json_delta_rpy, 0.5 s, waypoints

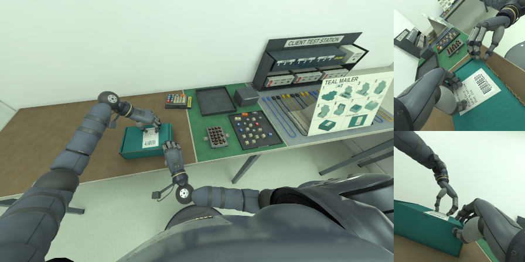R 445 50 879, 84 26 -48, 52 -12 85, 19, tips 15 29 124, 21 63 125, 4 64 125, -13 64 122, -27 66 109. L 560 104 889, 1 0 -100, 14 99 0, 35, tips 13 -22 124, 21 -72 125, 4 -72 125, -13 -72 122, -27 -74 109. Base. Head -15 54. Camera 120 -19 1427, 57 -15 -81, -26 -97 0

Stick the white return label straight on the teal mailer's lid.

{"right": {"position": {"x": 0.5, "y": 0.6, "z": -0.3}, "rotation": {"roll": -0.1, "pitch": 0.0, "yaw": 0.0}, "grip": 0.19, "thumb": {"thumb_x": -0.3, "thumb_y": 0.1, "thumb_z": 0.0}, "index": {"index_x": 0.0, "index_y": -0.1, "index_z": 0.2}, "middle": {"middle_x": 0.0, "middle_y": 0.1, "middle_z": 0.0}, "ring": {"ring_x": 0.0, "ring_y": 0.2, "ring_z": 0.1}, "little": {"little_x": 0.0, "little_y": 0.2, "little_z": 0.0}}, "left": {"position": {"x": -41.8, "y": 6.7, "z": -5.5}, "rotation": {"roll": -0.1, "pitch": 0.3, "yaw": 0.1}, "grip": 0.39, "thumb": {"thumb_x": 3.0, "thumb_y": 2.6, "thumb_z": 1.4}, "index": {"index_x": 0.0, "index_y": -0.1, "index_z": 0.0}, "middle": {"middle_x": 0.0, "middle_y": -0.3, "middle_z": 0.2}, "ring": {"ring_x": 0.0, "ring_y": -0.1, "ring_z": 0.0}, "little": {"little_x": -0.1, "little_y": -0.2, "little_z": 0.0}}, "base": {"forward": -0.2, "left": 0.0, "turn_left": 0.0}}
